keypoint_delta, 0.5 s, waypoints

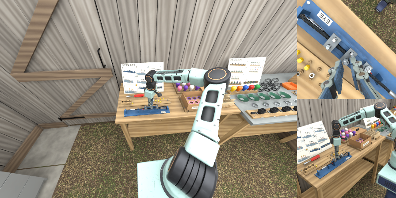R 19 644 546, 0 100 1, -45 1 -89, 18. Base. Camera 725, 0 73 69, 100 0 0

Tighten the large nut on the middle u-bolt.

R504500504509501477489500526
